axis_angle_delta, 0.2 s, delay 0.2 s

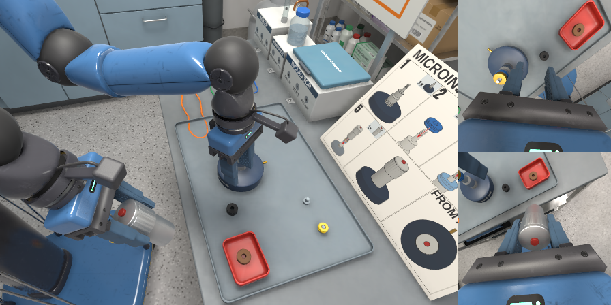R 402 -116 168, 51 1 -86, 2 -100 0, 46. L 559 14 123, 11 -8 -99, -60 -80 0, 41. Camera 521 -291 564, 4 62 -79, 100 -1 4

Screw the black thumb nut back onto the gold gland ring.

right position: 0.0 0.0 0.1; rotation: 0.49 -0.80 0.34 0.1; gripper: 3.6
left position: -0.8 -3.0 -6.5; rotation: 0.56 0.76 -0.34 8.2
